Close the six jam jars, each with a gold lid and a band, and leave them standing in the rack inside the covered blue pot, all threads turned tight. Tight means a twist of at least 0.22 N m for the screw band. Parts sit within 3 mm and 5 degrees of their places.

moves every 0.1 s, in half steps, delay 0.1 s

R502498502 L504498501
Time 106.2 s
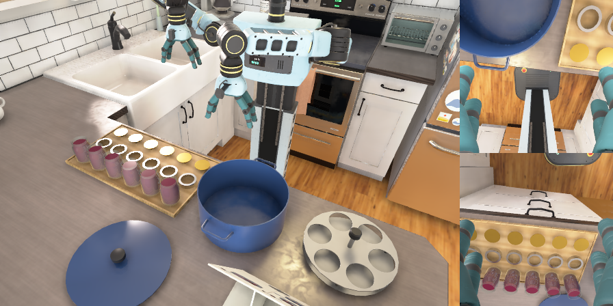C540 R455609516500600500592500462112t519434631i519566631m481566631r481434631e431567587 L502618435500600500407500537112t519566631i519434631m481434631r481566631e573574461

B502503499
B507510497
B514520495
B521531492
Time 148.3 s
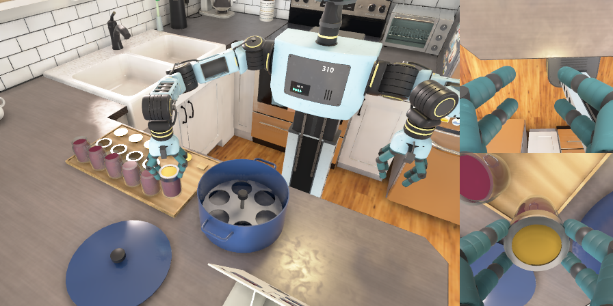C540 R457648413500600499598500518047t519469630i519532631m481532631r481469631e460609487 L611634392500600500414500551038t518527631i519473631m481473631r481527631e682595415

R589394472500456500500e510416458
R606422468500454500500e521426452
R622450465500454500500e527434449
R632472462500456500500e535458440
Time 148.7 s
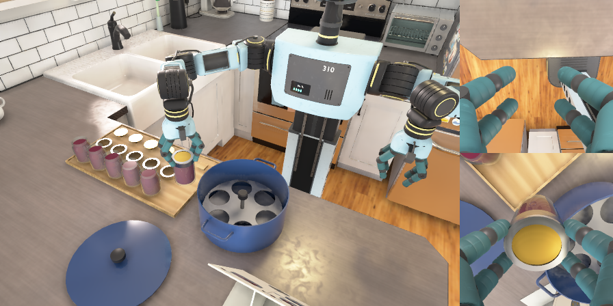C540 R472633408500600499591500541047t519469630i519532631m481532631r481469631e462597480 L611634392500600500414500552038t518527631i519473631m481473631r481527631e682595415

R636484461500456500500e541474437
R637492459500456500500
R637494459500458500500
R640496461500458498500
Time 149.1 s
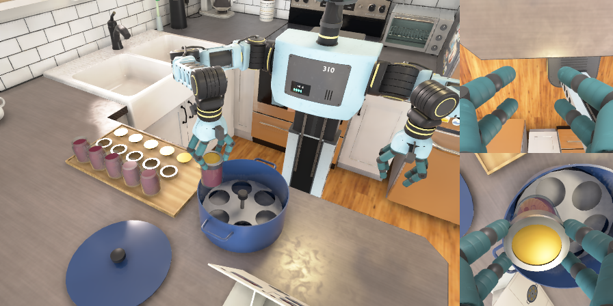C540 R494630401499600500578500563047t519469630i519532631m481532631r481469631e470593469 L611634392500600500414500552038t518527631i519473631m481473631r481527631e682595415

R638496461498458498500
R634496462498458498500
R626496463498460498500
R605494470498468500500
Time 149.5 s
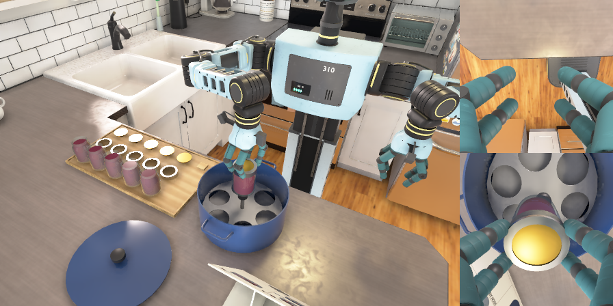C540 R514630394500600500563500577047t519469630i519532631m481532631r481469631e478593460 L611634392500600500414500552038t518527631i519473631m481473631r481527631e682595415

R578496478498476500500
R545496489
R520496499500492498500
hold
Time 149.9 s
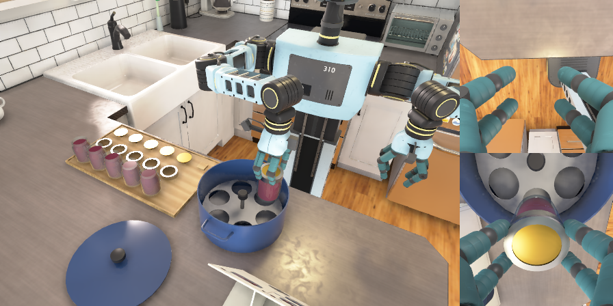C540 R529630389499600500550501586047t519469630i519532631m481532631r481469631e489591453 L611634392500600500414500551038t518527631i519473631m481473631r481527631e682595415

R501496504
hold
hold
R500516502
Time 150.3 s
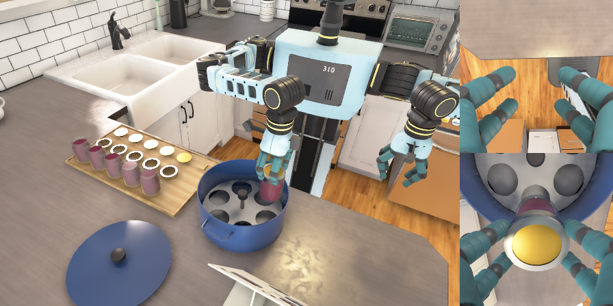C540 R529630389500600500549500587047t519469630i519532631m481532631r481469631e489592453 L611634392500600500414500552038t518527631i519473631m481473631r481527631e682595415

R498536502
R498566502
R498588500498500498500
R498598502
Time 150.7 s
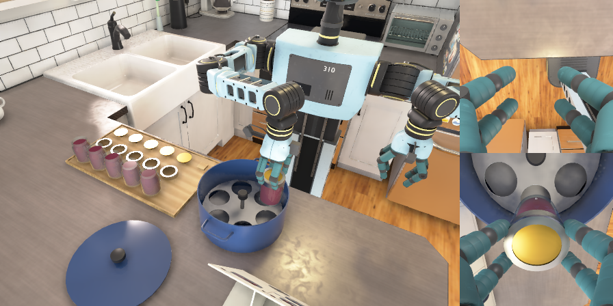C540 R529637389500600500549500587047t519469630i519532631m481532631r481469631e488596453 L611634392500600500414500551038t518527631i519473631m481473631r481527631e682595415

R498596502
R501580504
R501562504
R501546504
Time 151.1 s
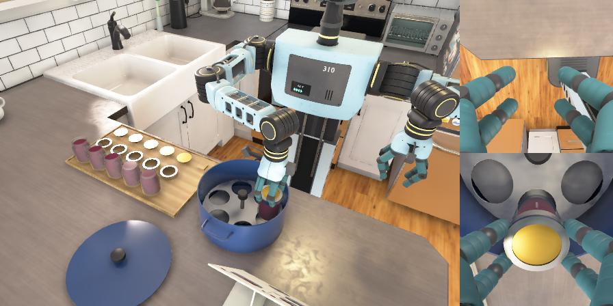C540 R529653389501600499549500587047t519469630i519532631m481532631r481469631e487603454 L611634392500600500414500552038t518527631i519473631m481473631r481527631e682595415

R499540504
R499536504
R499534504
R499522504
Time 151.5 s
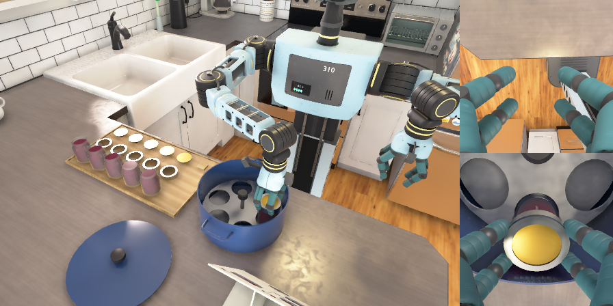C540 R529660389501600499549500587047t519469630i519532631m481532631r481469631e487606454 L611634392500600500414500552038t518527631i519473631m481473631r481527631e682595415

hold
hold
hold
hold
hold
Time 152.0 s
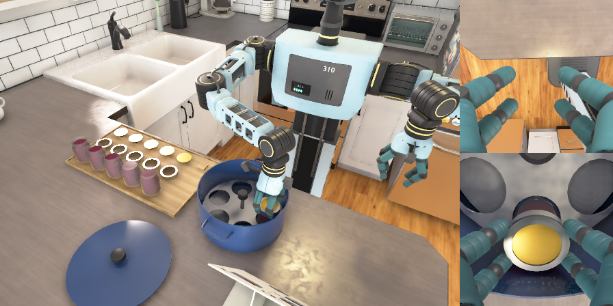C540 R529662389501600499549500587047t519469630i519532631m481532631r481468631e487607454 L611634392500600500414500552038t518527631i519473631m481473631r481527631e682595415

R499498504
hold
hold
R499502504t500515497i500477494m500477494r500523494
Rt500501500i500501500m500501500r500501500
Rt500498500i500502500m500502500r500498500
Rt500497500i500503500m500503500r500497500
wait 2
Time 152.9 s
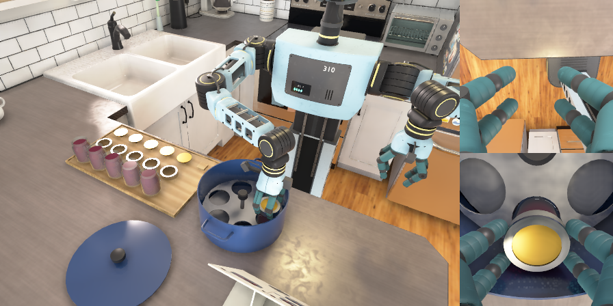C540 R529663389501600499549500587054t519466630i519535631m481536631r481465631e487607454 L611634392500600500414500552038t518527631i519473631m481473631r481527631e682595415

R499490504
R499472504
R493450509500494500500
R485432519500482500500
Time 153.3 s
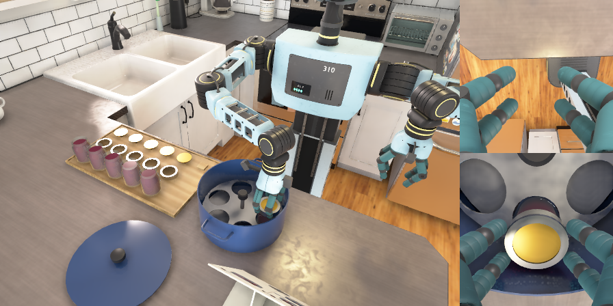C540 R529659389501600499549500587054t519465630i519536630m481536631r481465631e486605454 L611634392500600500414500552038t518527631i519473631m481473631r481527631e682595415

R465434538500468500500t500499500
R439456566500456502500r500499500
R418478587500450502500
R408492599502446500500t499499500
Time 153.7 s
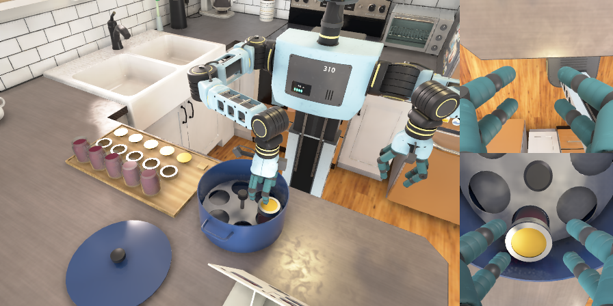C540 R521651397500600498529501596055t519465630i519536630m481536631r481464631e477602461 L611634392500600500414500552038t518527631i519473631m481473631r481527631e682595415

R404498603502446500500t499499501
R402500604502446500500
R403500606502444502500
R403500606502444502500
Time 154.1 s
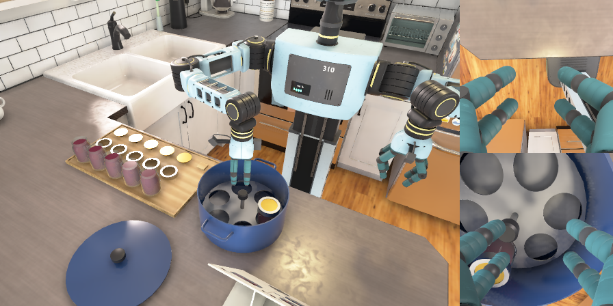C540 R505651414501600498499502600056t518464631i519536630m481536631r481464631e463602479 L611634392500600500414500552038t518527631i519473631m481473631r481527631e682595415

R405500605502444502500t500503500i500496500m500496500r500504500
R404502603502446502500t500509499i500487499m500487499r500513499
R404506603502444500500t500504500i500495500m500495500r500505500
R404516603502444500500t501500500i500501500m500501500r500499500
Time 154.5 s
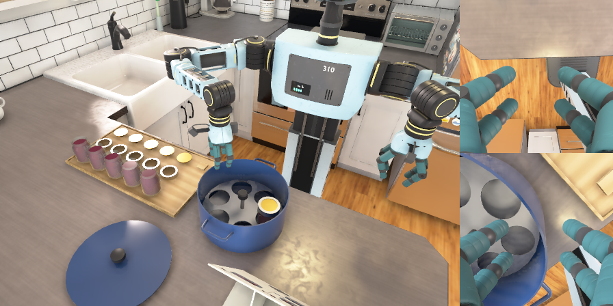C540 R490651430500600498468502595043t518470631i519528630m481528630r481472630e456602500 L611634392500600500414500552038t518527631i519473631m481473631r481527631e682595415

R406528601502444502500t500497501i500505501
R410542599502444502500t500498500
R413554594502444502500
R415562592502446502500
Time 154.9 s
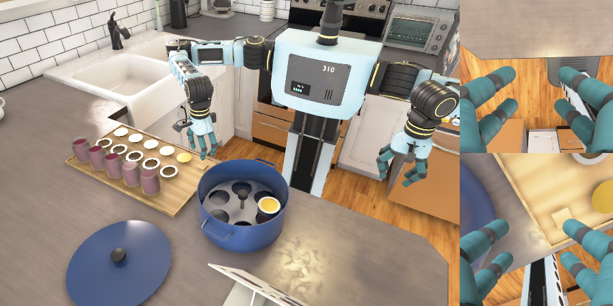C540 R474657446501600499440501580050t519467631i519533631m481533631r481467631e455602521 L611634392500600500414500552038t518527631i519473631m481473631r481527631e682595415

R416564590500448502500
R420562587500448502500
R431554577500454502500
R446542561500464502500
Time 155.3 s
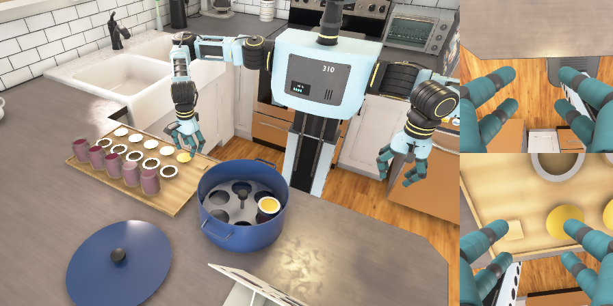C540 R462666459500600499421501562050t519467631i519533631m481533631r481467631e458602533 L611634392500600500414500552038t518527631i519473631m481473631r481527631e682595415

R464528542500476502500
hold
hold
hold
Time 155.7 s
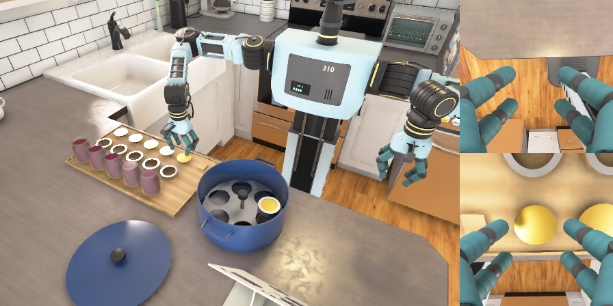C540 R456671465500600499414500551050t519467631i519533631m481533631r481467631e460600540 L611634392500600500414500551038t518527631i519473631m481473631r481527631e682595415

hold
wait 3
R504498499
hold
hold
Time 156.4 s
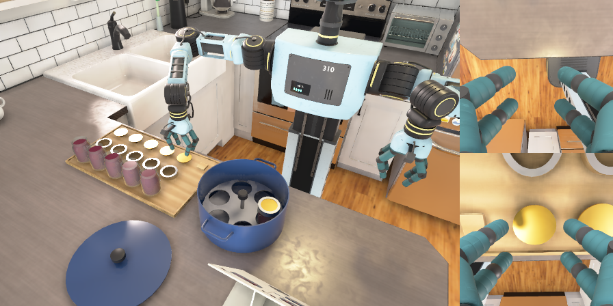C540 R457671465500600500414500551050t519467631i519533631m481533631r481467631e460600540 L611634392500600500414500552038t518527631i519473631m481473631r481527631e682595415

hold
hold
R502516502
R502532502
R504546501
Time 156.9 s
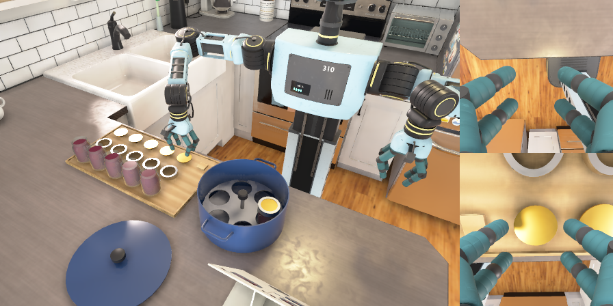C540 R457673465500600500414500550050t519467631i519533631m481533631r481467631e460600540 L611634392500600500414500552038t518527631i519473631m481473631r481527631e682595415

R502550502
R503546504500500500500
R503538504
R503524504
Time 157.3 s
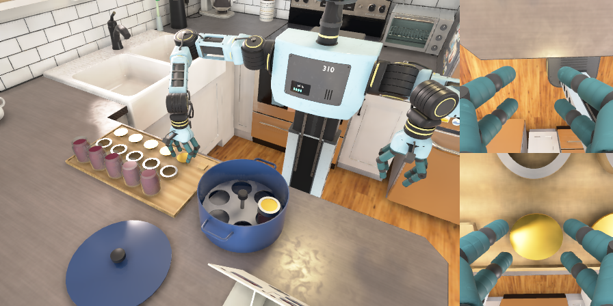C540 R457681465500600500414500550050t519467631i519533631m481533631r481467631e459602538 L611634392500600500414500552038t518527631i519473631m481473631r481527631e682595415

hold
hold
R500500502t500505500i500495500m500495500r500505500
hold
